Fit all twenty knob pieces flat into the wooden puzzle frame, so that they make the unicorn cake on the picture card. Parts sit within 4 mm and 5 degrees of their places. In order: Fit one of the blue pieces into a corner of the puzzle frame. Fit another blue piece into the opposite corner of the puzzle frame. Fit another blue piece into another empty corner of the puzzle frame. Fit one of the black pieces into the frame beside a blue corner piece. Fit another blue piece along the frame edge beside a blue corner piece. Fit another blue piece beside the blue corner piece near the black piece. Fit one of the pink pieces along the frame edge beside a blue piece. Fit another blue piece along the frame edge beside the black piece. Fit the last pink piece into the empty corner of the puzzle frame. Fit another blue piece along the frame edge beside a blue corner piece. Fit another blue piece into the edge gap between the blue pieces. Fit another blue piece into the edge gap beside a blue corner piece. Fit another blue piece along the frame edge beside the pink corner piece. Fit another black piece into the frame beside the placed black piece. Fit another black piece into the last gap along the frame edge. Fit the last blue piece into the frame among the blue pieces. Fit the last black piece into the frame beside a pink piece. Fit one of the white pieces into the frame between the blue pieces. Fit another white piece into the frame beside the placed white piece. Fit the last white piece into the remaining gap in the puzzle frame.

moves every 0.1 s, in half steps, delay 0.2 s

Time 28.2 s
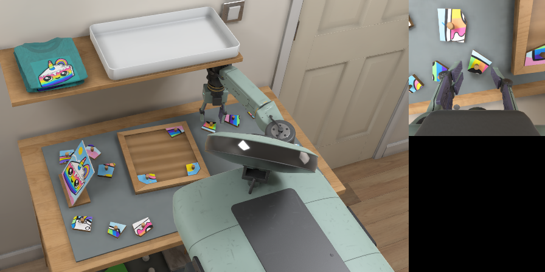C545 R542853620500600500401500484061e589799543

R500528500
R500532500
R500524500500500500460
R500514500500500500460
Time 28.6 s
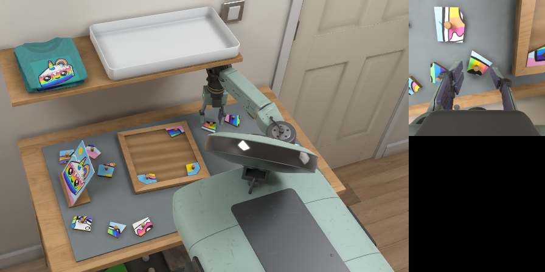C545 R542856620500600500401500485055e589801543

R502504499500500500467
hold
hold
hold
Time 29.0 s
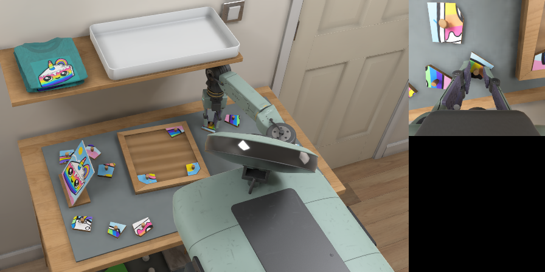C545 R542859620500600500401500485022e590802543

hold
hold
R500496500
R500482500500500500504
